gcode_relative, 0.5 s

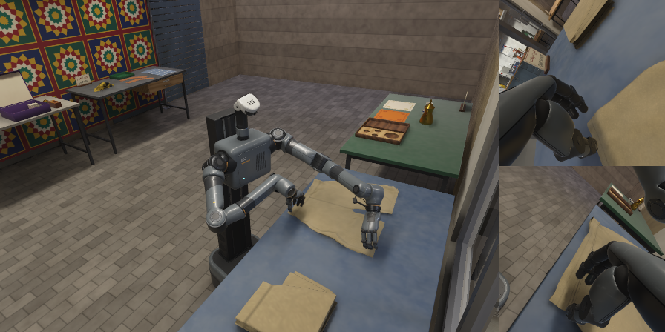R 362 60 52, -1 6 -100, -27 96 6, 41, tips 17 18 124, 26 76 125, 6 76 125, -15 77 121. L 778 102 53, 26 3 -97, -32 94 -6, 42, tips 17 -18 124, 26 -76 125, 6 -76 124, -15 -76 121. Base. Camera 1268 -962 1071, -67 55 -49, 65 76 -5

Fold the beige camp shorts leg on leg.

T1 G91 G1 X-0.1 Y0.3 Z-1.5 A0.1 B0.2 C0.0 S41.4
T2 G91 G1 X2.4 Y-6.3 Z-3.6 A-0.1 B0.1 C-0.4 S42.0
